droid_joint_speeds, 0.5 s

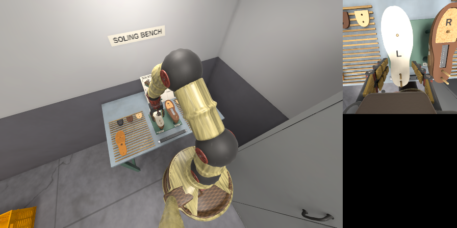R joints -8 10 35 103 -1 32 11, 513 64 151, 0 -1 -100, -4 -100 1, 71. Torso joints 287. Base. Camera 40 164 956, 48 -22 -85, -41 -91 0

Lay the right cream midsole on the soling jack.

[0.18, -0.17, -0.07, 0.09, 0.03, 0.14, -0.23, 0.47, 0.000, 0.000, 0.000, 0.000]
